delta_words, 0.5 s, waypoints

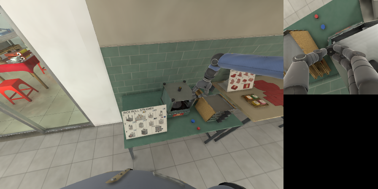R 529 658 627, -1 100 0, -95 -1 32, 17, tips 0 -23 176, 15 16 178, -15 15 178. Base. Camera 974, 0 72 70, 100 1 0

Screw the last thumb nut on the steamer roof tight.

R up 2 cw 26 close 16t500528487i500476489m500477490 B500501500
